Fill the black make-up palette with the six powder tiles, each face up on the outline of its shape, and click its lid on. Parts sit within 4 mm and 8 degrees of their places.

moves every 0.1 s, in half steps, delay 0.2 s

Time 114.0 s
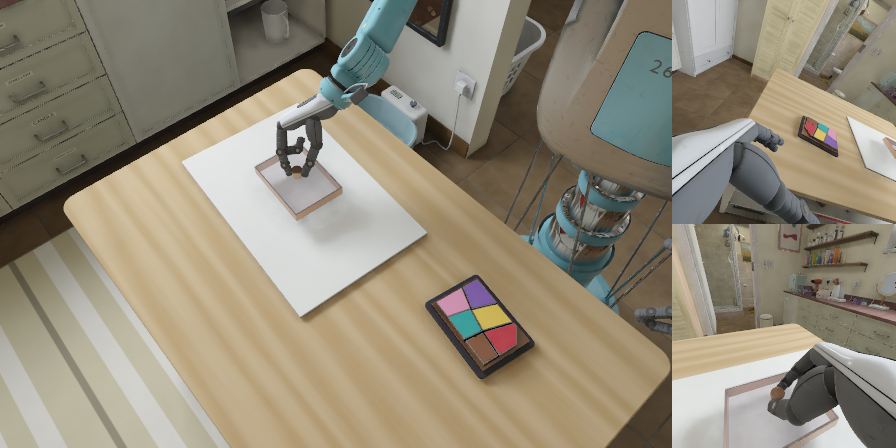C555 R484691410493580441401500511004t515533624i516560625m507544568e545634499 L619680349434549557544464582096t515512623i521394624m504394625e732653364

R581490424498502499500t502513496i502488496m500500497e515556460
R581490424t502514495i502487495m500501498e513560451
R581492424i502486495e515562441
R582494422500500500500m500501499e520564432
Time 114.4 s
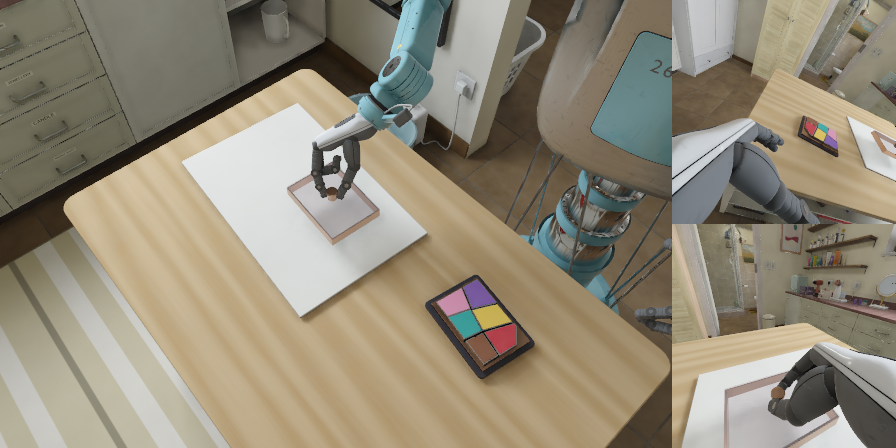C555 R500688395492580440401500513003t515533624i516559625m507544564e549645492 L619680349434549557544464582096t515512623i521394624m504394625e732653364

R581496421e526562424
R581498424e532558420
R584498428501500498500e541554420
R586498428e547548418
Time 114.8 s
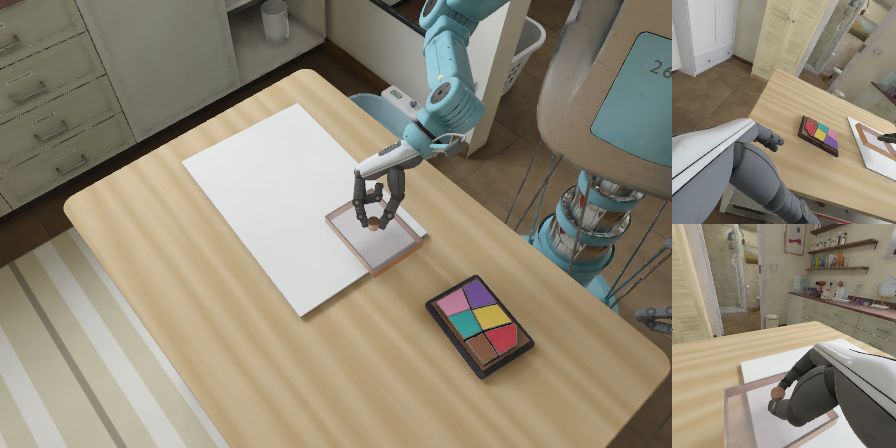C555 R518687379491580440401499514004t515533624i516559625m507545563e553658478 L619680349434549557544464582096t515512623i521394624m504394625e732653364

R586498428498502499500e549540417
R587500427e552532416
R585502426e549524417
R582504428e520512418
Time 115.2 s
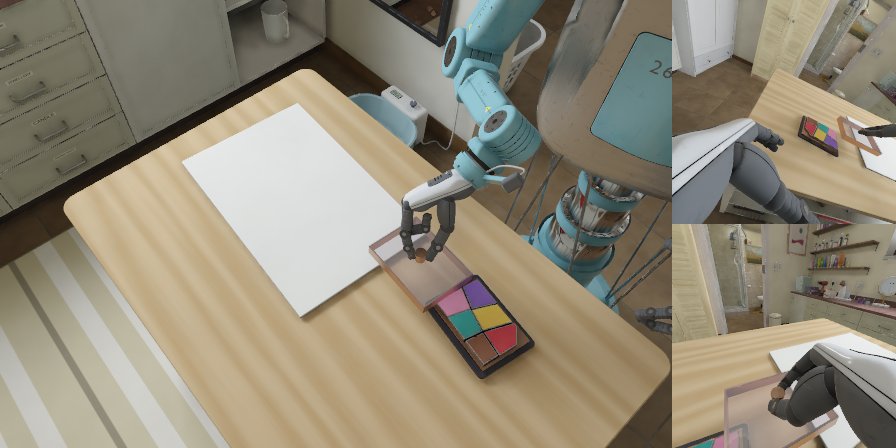C555 R536687363491580440401500515004t515533624i516559625m507545563e563669461 L619680349434549557544464582096t515512623i521394624m504394625e732654364

R574506436501500498500e494504421
R557510447e499500437
R541514462500500500500e514500458
R527514477e515500478
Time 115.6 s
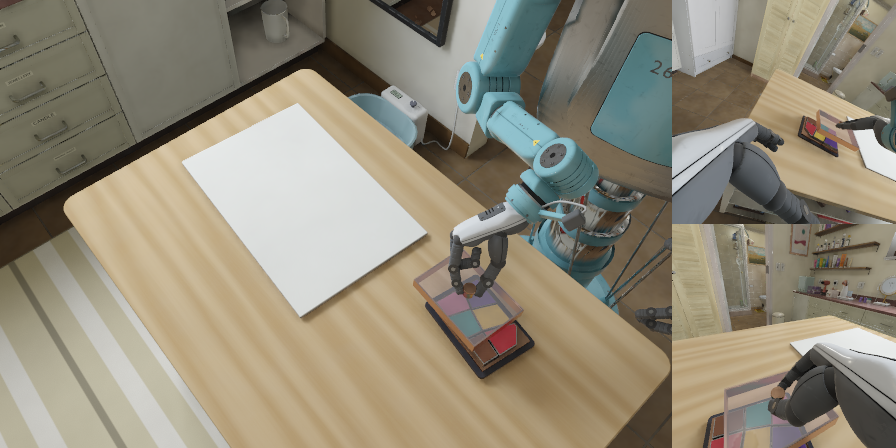C555 R554688347491580441401500516004t515533624i516559625m507545563e569672440 L619680349434549557544464582096t515512623i521394624m504394625e732653364

R513512491
R501508498
R499506502
hold
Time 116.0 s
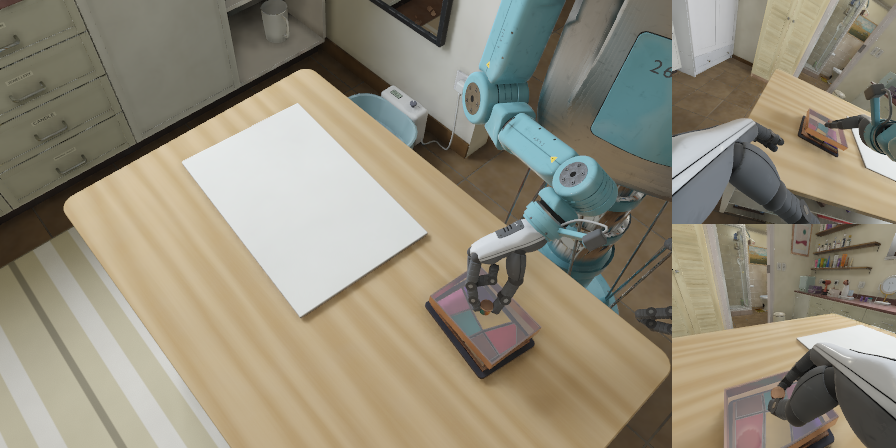C555 R557691344490580440401500516004t515533624i516559625m507545563e571672437 L619680349434549557544464582096t515512623i521394624m504394625e732653364

hold
hold
R500500500500504500500
R503500499500508500500
R503498499500508500500
